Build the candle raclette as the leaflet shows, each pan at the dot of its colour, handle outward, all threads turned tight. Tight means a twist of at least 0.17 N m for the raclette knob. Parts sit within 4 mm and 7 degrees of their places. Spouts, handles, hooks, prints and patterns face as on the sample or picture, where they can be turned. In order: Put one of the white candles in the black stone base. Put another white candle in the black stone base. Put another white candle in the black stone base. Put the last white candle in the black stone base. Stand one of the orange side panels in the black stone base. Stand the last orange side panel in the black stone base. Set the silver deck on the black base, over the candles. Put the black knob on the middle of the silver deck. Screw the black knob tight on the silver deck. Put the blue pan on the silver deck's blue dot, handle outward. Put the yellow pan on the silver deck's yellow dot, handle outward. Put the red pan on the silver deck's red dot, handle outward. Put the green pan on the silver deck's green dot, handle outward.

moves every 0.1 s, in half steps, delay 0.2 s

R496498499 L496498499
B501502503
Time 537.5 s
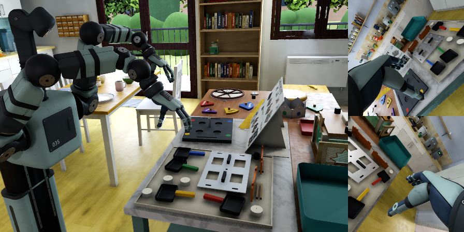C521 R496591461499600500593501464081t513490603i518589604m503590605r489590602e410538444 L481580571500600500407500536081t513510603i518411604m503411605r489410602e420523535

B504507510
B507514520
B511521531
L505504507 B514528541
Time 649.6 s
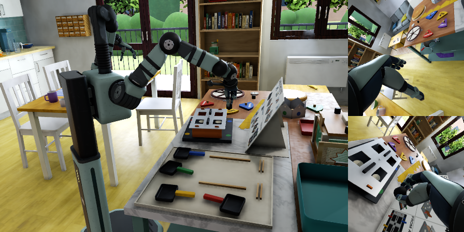C521 R558617583499600500526500597021t513523604i520556605m505556605r492536547e494538551 L420580728500600500414500448081t513510603i518411604m503411605r489410602e411523658

R454538586500426500500
R454538586500426500500
R455540584500426500500
R459544575500432500500
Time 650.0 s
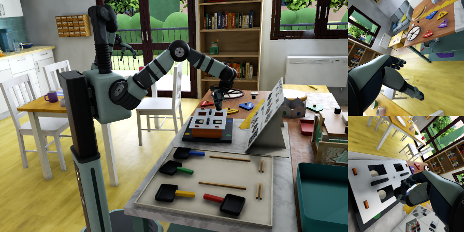C521 R549625600499600499476500597021t513523604i520556605m505556605r492536547e502547559 L420580728500600501414500448081t513510603i518411604m503411605r489410602e411523658

R464542562502444500500
R474534541502462500500
R485526521500480500500
R492514506
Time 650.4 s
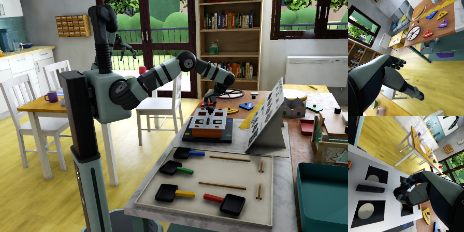C521 R541634617499600500431500573021t513523604i520556605m505556605r492536547e509560570 L420580728500600500414500448081t513510603i518411604m503411605r489410602e411523658

hold
hold
hold
hold
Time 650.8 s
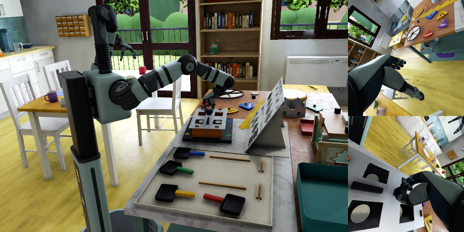C521 R539638620499600499425500566021t513523604i520556605m505556605r492536547e510565573 L420580728500600501414500448081t513510603i518411604m503411605r489410602e411523658

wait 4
R497498497
hold
hold
hold
R496506499500498500500
R496512501
R498512502
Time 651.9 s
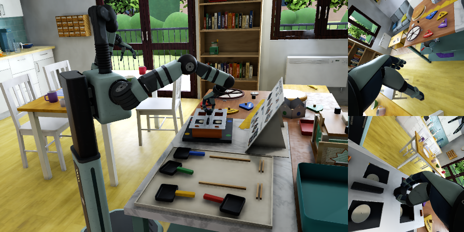C521 R539638619499600499425500566021t513523604i520556605m505556605r492536547e510564573 L420580728500600500414500448081t513510603i518411604m503411605r489410602e411523658

R498508500
R498508498
R497508497
hold
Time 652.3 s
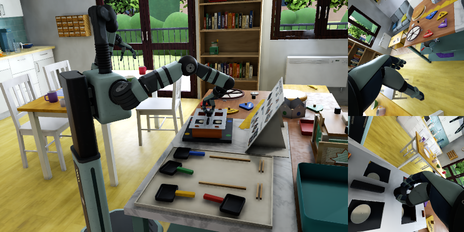C521 R539640620499600499425500566021t513523604i520556605m505556605r492536547e511566573 L420580728500600500414500448081t513510603i518411604m503411605r489410602e411523658

hold
hold
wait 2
R499502496500520500500
R499502494500544500500
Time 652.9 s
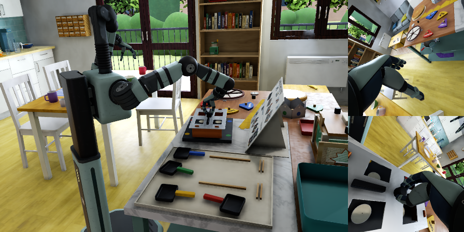C521 R539641620499600500425500566021t513522604i520556605m505556605r492536547e511566574 L420580728500600500414500448081t513510603i518411604m503411605r489410602e411523658

R499502494500570500500
R501502494500590500500t502517495i498491497
R501502494500602500500
R501502494498606500500
